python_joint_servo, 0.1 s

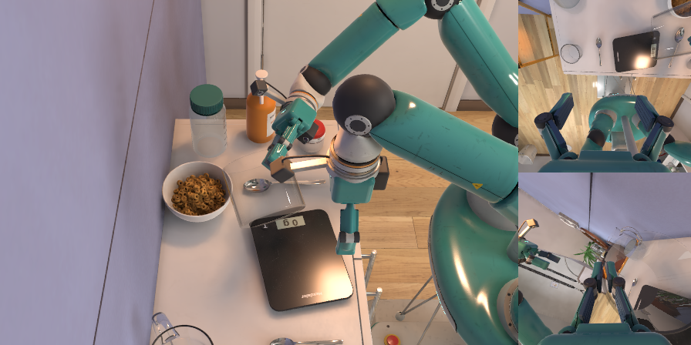R joints 6 31 106 -90 -65 94, 571 -52 251, 38 93 1, 52 -20 -83, 7. L joints -23 27 51 -20 109 17, 480 163 369, 0 0 -100, 0 -100 0, 96. Torso joints 468. Camera 609 687 1114, -1 -64 -77, -100 0 1
right.servo_j([0.106, 0.546, 1.846, -1.572, -1.142, 1.643])
right.gripper.move(0.007)
left.servo_j([-0.394, 0.468, 0.885, -0.341, 1.910, 0.300])
left.gripper.move(0.096)
torso.move(0.468)

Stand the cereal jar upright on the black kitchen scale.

right.servo_j([0.069, 0.485, 1.901, -1.634, -1.058, 1.568])
right.gripper.move(0.000)
left.servo_j([-0.394, 0.465, 0.889, -0.340, 1.908, 0.300])
